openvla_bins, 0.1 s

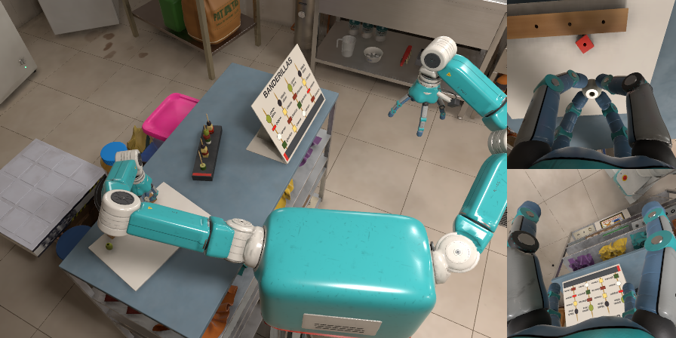R 479 -159 1220, 5 62 78, -99 -6 11, 126, tips 0 -73 123, 72 0 123, 0 72 123, -72 0 123. L -379 106 1470, 6 61 79, -4 -79 62, 17, tips 0 16 122, 15 0 122, 0 -15 122, -15 0 122. Base. Camera 1313, -5 -62 -78

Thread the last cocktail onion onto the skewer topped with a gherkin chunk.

128 128 128 128 128 128 255 128 128 128 128 128 128 128 128 128 128 128 128 140 114 132 128 128 128 5 128 128 128 128 128 128 128 128 128 128 128 128 128 128 128
